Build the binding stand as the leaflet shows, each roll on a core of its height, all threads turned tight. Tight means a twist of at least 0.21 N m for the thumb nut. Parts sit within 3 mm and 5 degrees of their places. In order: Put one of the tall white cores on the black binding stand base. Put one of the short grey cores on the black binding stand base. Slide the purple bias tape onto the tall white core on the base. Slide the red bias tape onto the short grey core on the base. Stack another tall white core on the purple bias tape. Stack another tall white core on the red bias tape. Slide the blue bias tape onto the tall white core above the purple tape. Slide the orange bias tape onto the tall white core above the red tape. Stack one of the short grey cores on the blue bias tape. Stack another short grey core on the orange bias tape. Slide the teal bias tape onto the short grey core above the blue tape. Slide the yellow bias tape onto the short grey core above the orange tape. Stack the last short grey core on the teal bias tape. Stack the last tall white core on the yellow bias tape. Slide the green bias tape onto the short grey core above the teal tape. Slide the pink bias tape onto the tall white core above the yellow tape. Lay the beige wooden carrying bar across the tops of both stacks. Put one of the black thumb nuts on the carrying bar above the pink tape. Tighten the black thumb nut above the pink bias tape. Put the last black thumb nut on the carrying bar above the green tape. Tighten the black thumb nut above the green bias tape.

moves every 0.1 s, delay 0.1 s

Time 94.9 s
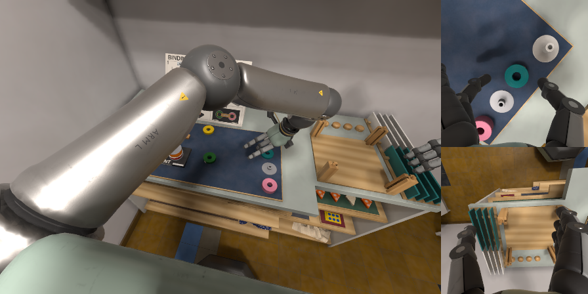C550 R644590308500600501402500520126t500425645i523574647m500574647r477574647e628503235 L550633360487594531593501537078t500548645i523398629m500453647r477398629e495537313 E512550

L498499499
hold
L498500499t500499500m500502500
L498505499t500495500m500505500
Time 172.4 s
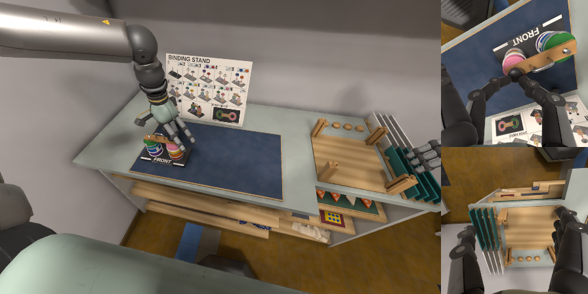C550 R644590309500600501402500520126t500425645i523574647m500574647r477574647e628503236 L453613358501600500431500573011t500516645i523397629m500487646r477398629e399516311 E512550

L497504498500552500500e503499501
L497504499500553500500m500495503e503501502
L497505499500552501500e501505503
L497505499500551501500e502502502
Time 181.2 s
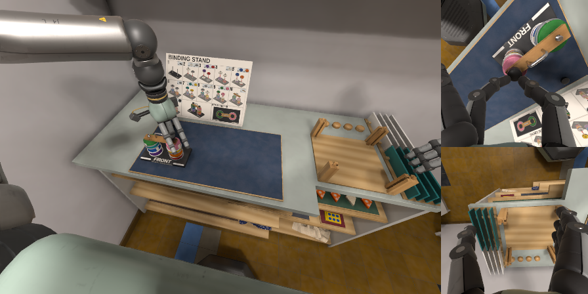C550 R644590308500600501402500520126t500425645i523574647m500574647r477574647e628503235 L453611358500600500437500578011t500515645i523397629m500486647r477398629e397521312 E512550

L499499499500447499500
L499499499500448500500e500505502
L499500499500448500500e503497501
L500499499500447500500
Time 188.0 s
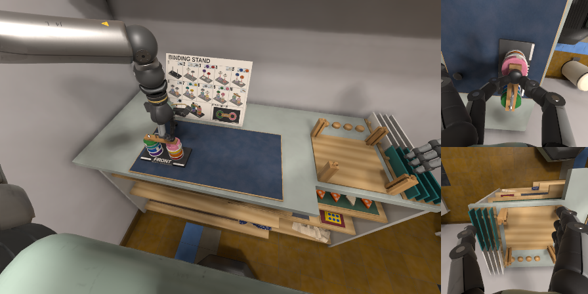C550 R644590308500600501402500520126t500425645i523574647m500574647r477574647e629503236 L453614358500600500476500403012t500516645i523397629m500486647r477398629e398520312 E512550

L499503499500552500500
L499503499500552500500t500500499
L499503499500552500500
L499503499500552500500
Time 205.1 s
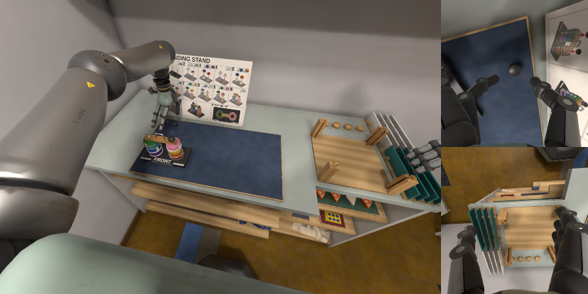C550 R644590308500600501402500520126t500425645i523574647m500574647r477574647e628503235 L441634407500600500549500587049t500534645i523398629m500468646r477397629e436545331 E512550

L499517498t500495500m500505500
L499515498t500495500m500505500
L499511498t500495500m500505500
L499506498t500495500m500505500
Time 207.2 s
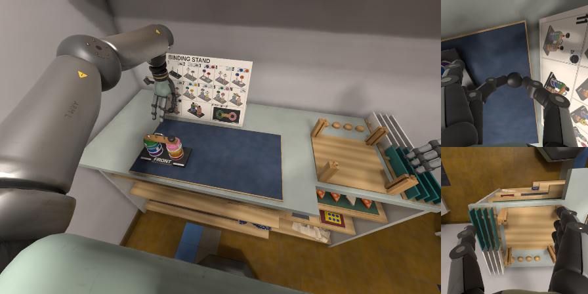C550 R644590308500600501402500520126t500425645i523574647m500574647r477574647e629503235 L441620407500600500544500590022t500521645i523417643m500482646r477413641e437538331 E512550

L502483480500467500500i500502501r500504502e474480493
L502489475500467500500e469482491
L503494473500466500500r500504502e471485490
L504497473499466500500e474492490
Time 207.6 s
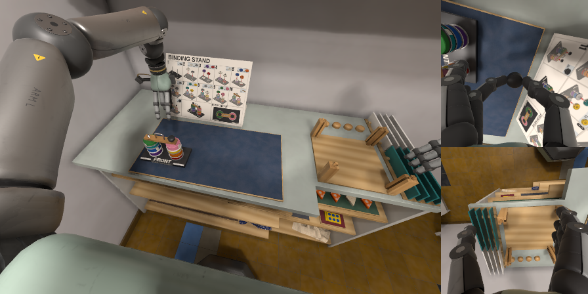C550 R644590308500600501402500520126t500425645i523574647m500574647r477574647e629503235 L443612400500600501499499600022t500521645i523420645m500482646r477417643e426529327 E512550

L505498473499466499500i500501500r500503501e477493491
L505500474500467499500e480492491
L503502477500470500500i500501500r500503501e486493492
L502502482499476500500
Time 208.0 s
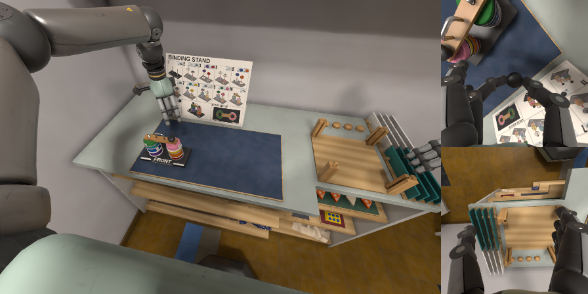C550 R644590308500600500402500520126t500425645i523574647m500574647r477574647e629503235 L445611388500600501449499586022t500521645i523422645m500482646r477421644e413524322 E512550

L501501490499486499500
L500501496
hold
L500499499500500500500
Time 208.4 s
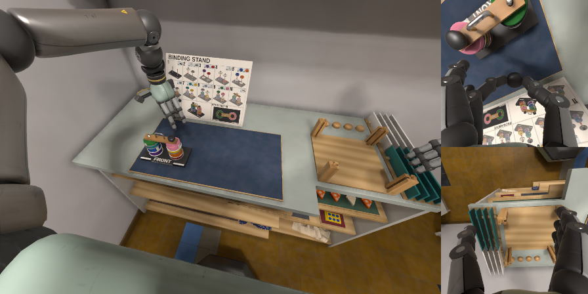C550 R644590308500600501402500520126t500425645i523574647m500574647r477574647e629503235 L446612384500600500431500572022t500521645i523422645m500482646r477422645e410524320 E512550

hold
L498498498
L493497492
L488496485
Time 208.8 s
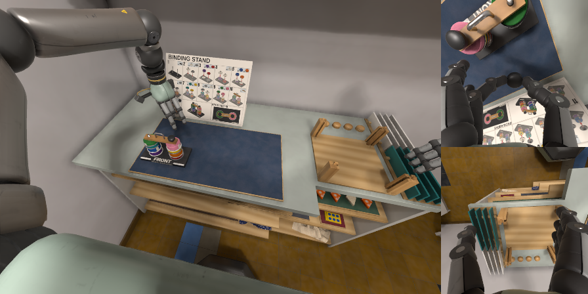C550 R644590308500600501402500520126t500425645i523574647m500574647r477574647e628503235 L445612383500600500431500572022t500521645i523422645m500482646r477422645e408523319 E512550

L481494476
L475493470e470493480
L474497468e472491478
L476501471e474497480
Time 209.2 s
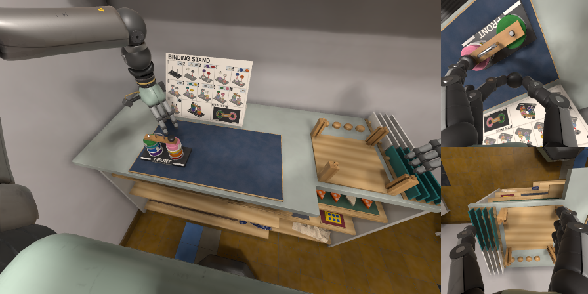C550 R644590308500600501402500520126t500425645i523574647m500574647r477574647e629503235 L437610373500600500431500572022t500521645i523422645m500482646r477422645e395521310 E512550

L482504478
L488504486
L495502494
L499500497
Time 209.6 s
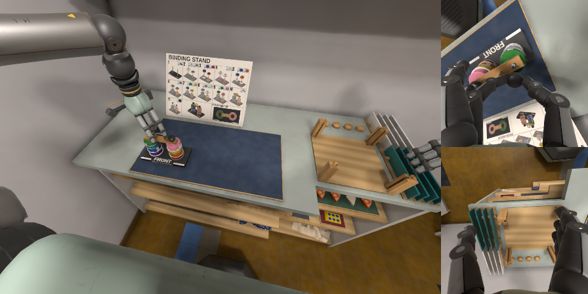C550 R645590308500600501402500520126t500425645i523574647m500574647r477574647e629503236 L430611365500600500431500572022t500521645i523422645m500482646r477422645e389522306 E512550

hold
hold
L498501496
L497504493
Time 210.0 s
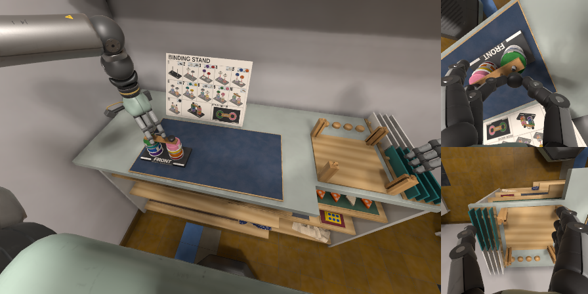C550 R644590308500600501402500520126t500425645i523574647m500574647r477574647e629503235 L430611364500600500431500572022t500521645i523422645m500482646r477422645e388522305 E512550

L497506494
L498507497
L499507499
L500507499500503501500
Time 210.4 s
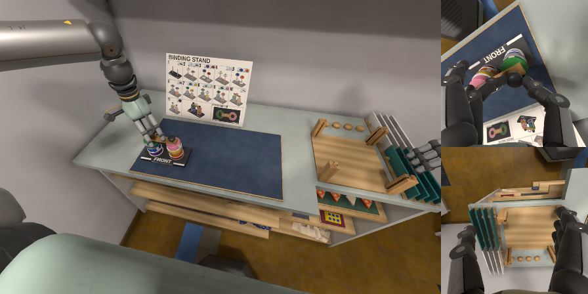C550 R644590308500600501402500520126t500425645i523574647m500574647r477574647e629503235 L429614363500600500431500572022t500521645i523422645m500482646r477422645e387524305 E512550

L500504499500521501500
L500501499500540500500
L500501499500549499500e504493500
L500501499500551500500
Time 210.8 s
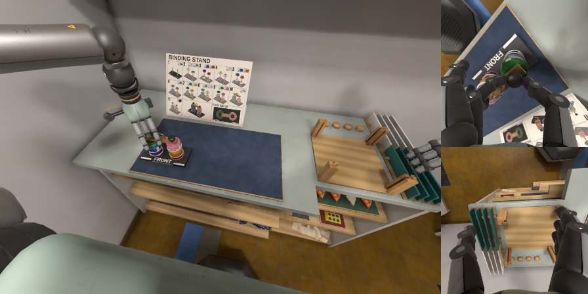C550 R644590309500600501402500520126t500425645i523574647m500574647r477574647e629503236 L429616363499600500456500590022t500521645i523422645m500481646r477422645e387524305 E512550

L500501499500551500500
L501501499500551500500
L501501499500551500500
L501501499500551500500e501501502
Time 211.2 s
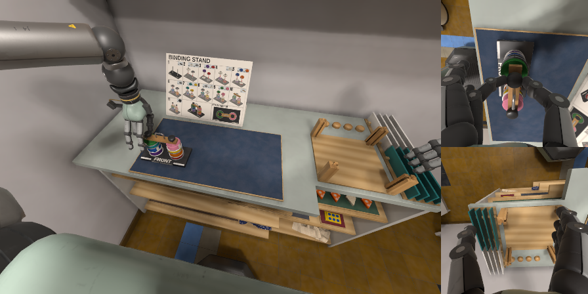C550 R645590309500600501402500520126t500425645i523574647m500574647r477574647e629503236 L429616363499600500540500592022t500521645i523422645m500481646r477422645e388521305 E512550

L501501499500551500500
L500501498500547500500
L500501498500530500500
L501501498500511500500
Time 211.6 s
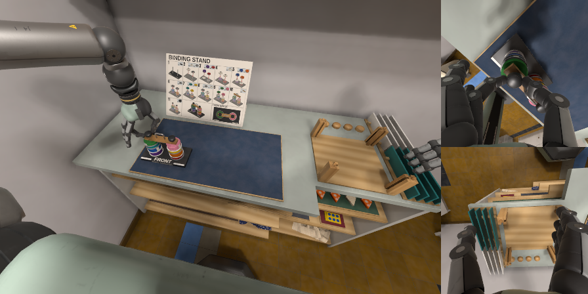C550 R644590309500600501402500520126t500425645i523574647m500574647r477574647e629503236 L429616363499600500590500544022t500521644i523422645m500481646r477422645e388520305 E512550

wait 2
Lt500495499m500508498
L500500498t500499500m500501500
Lt500501500m500499500
L500500498
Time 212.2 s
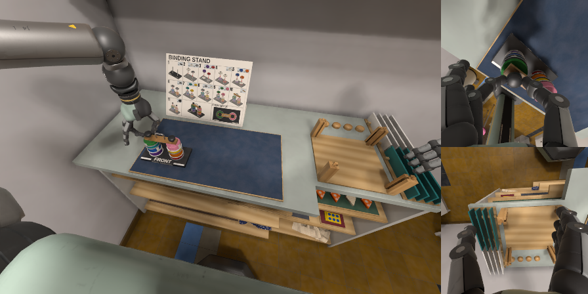C550 R644590308500600501402500520126t500425645i523574647m500574647r477574647e629503235 L429616363499600501591500541024t500521645i523422645m500479647r477422645e388520304 E512550

Lt500501500
L500499499t500501500m500499500
L499494499t500504500m500497500
L499488499
L499487499t500502500i500497499r500497499
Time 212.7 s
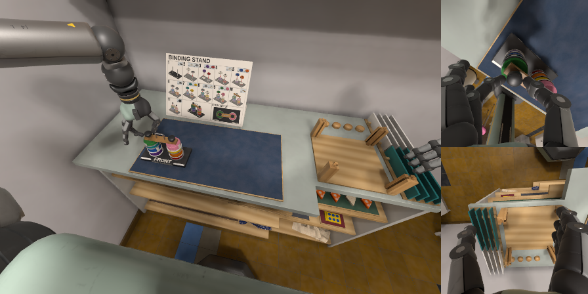C550 R644590308500600501402500520126t500425645i523574647m500574647r477574647e629503235 L429614362499600500591500541029t500524645i523422645m500477647r477422645e388520304 E512550

L499490499t500501500i500487493r500487493
L500495499i500484491r500483491
L500498499i500485490r500484490
Li500488491r500488491
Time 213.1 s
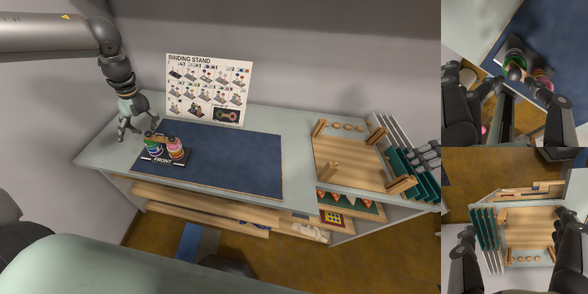C550 R644590308500600501402500520126t500425645i523574647m500574647r477574647e629503235 L429611362499600500591500541032t500525645i523409638m500476647r477408638e388519303 E512550

Li500491493r500492493
L499500499500497500500t500498500i500494495m500502500r500494495
L499500499500478500500t500495500m500505500
L500499499500458499500
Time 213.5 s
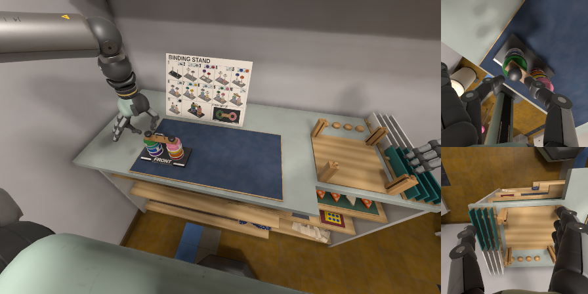C550 R644590308500600501402500520126t500425645i523574647m500574647r477574647e629503235 L429611362499600500585500553028t500524645i523398630m500478647r477397629e388519304 E512550

L500499499500449499500t500495500m500505500
L499499499500447500500t500495500m500505500
L499500498499447500500t500495500m500505500e501505503
L500500499500447500500t500497499m500505498
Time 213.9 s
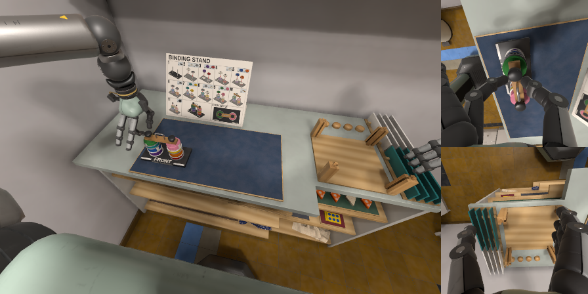C550 R644590308500600501402500520126t500425645i523574647m500574647r477574647e629503235 L429611362500600500522500598017t500518645i523398629m500484647r477397629e387522304 E512550

L500499499500447500500t500489496i500503503m500516493r500503502
L500499499500448500500t500499500i500499500m500501500r500501500
L499499499500448500500t500494498i500502502m500508498r500501501e502500502
L499500499500448500500t500503502i500499499m500493504r500498498e504494501
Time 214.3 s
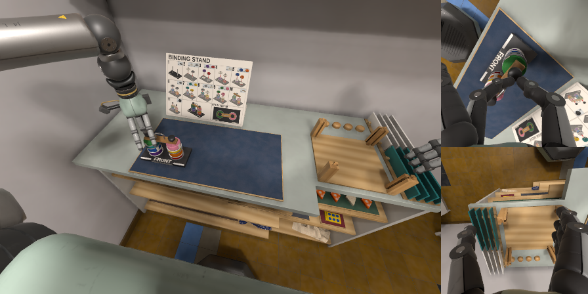C550 R644590308500600501402500520126t500425645i523574647m500574647r477574647e629503235 L429611362500600500453500588004t500513643i523398629m500491644r477399630e386525304 E512550

L500499499500448500500
L500499499500447500500i500497497e501502502
L500499499500448500500r500496497
L499499499500447500500i500497497m500499500r500496496e503496501
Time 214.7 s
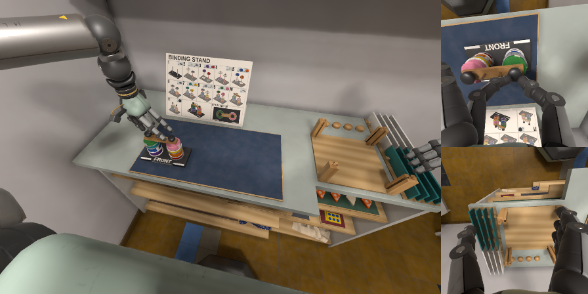C550 R644590308500600501402500520126t500425645i523574647m500574647r477574647e629503235 L429611362500600500404500528011t500515645i523400631m500487647r477401632e386524304 E512550

L499500499500447500500i500496496
L500499499500447500500r500499499e501502502
L500500499500448500500i500497497
L499499499500448500500e503497501
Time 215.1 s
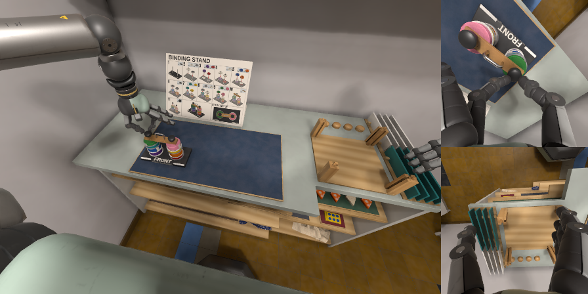C550 R644590308500600501402500520126t500425645i523574647m500574647r477574647e629503235 L429611362499600500419499442012t500515645i523400631m500486647r477397629e386525305 E512550

L499499499500448499500e503495500
L500499499500447500500i500497498
L500499499500447500500
L499500499500452500500e500504502
